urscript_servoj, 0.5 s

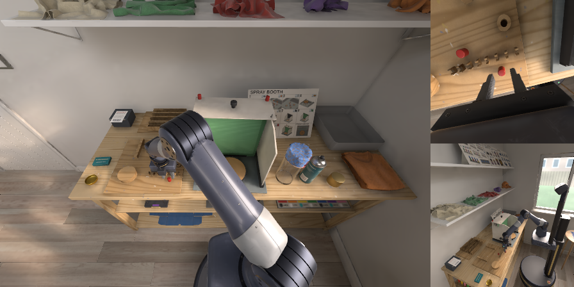R joints -45 62 68 0 51 -134, 444 390 55, 0 -1 -100, 0 -100 1, 37. Torso joints 583. Base. Head 0 49. Camera 19 155 786, 66 0 -75, 0 -100 0
servoj([-0.7929, 1.0799, 1.1800, -0.0011, 0.8864, -2.3436])
rq_move(170)
set_torso([0.583])
set_base([0.000, 0.000, 0.0000])
set_head([0.0014, 0.8495])

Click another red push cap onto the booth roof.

servoj([-0.7975, 1.1445, 1.1661, -0.0010, 0.8334, -2.3387])
set_base([0.000, 0.000, -0.0001])
